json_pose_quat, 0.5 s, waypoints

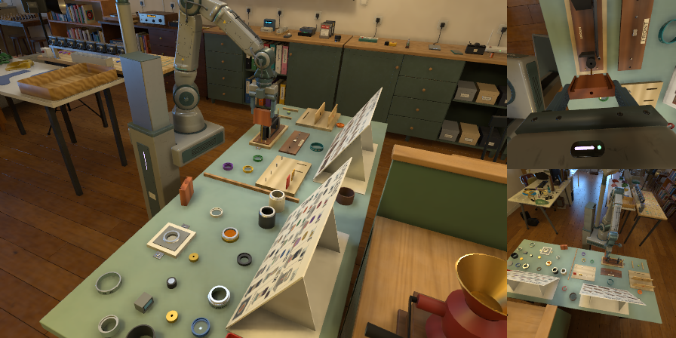R 168 -347 157, 0 0 -100, 20 -98 0, 78. Base. Camera -871 -1046 680, 68 49 -54, 59 -81 2
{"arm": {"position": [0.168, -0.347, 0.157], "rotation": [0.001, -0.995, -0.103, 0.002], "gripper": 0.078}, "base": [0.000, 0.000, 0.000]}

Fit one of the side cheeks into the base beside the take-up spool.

{"arm": {"position": [0.168, -0.346, 0.128], "gripper": 0.068}}
